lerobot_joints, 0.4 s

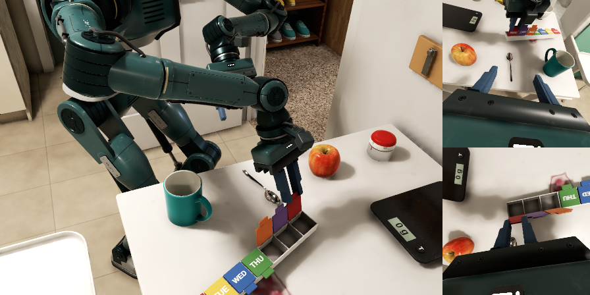R joints 103 49 -118 94 -107 62 73, 570 -311 101, 38 -16 -91, -37 -93 0, 23. L joints 62 10 -82 116 -158 70 55, 398 -154 148, 54 -61 -58, -75 -66 0, 77. Torso joints 321. Camera 666 -900 696, -30 71 -64, 92 40 1
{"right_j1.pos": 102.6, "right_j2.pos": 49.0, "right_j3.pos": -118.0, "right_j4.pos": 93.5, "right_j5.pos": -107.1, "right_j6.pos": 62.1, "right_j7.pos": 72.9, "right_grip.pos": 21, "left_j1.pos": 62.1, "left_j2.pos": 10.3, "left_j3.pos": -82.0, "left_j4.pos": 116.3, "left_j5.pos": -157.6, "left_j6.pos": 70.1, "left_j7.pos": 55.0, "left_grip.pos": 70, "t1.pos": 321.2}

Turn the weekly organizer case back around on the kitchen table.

{"right_j1.pos": 100.1, "right_j2.pos": 48.8, "right_j3.pos": -118.5, "right_j4.pos": 93.1, "right_j5.pos": -109.4, "right_j6.pos": 60.1, "right_j7.pos": 74.4, "right_grip.pos": 12, "left_j1.pos": 62.1, "left_j2.pos": 10.3, "left_j3.pos": -82.0, "left_j4.pos": 116.3, "left_j5.pos": -157.6, "left_j6.pos": 70.1, "left_j7.pos": 55.1, "left_grip.pos": 70, "t1.pos": 321.3}
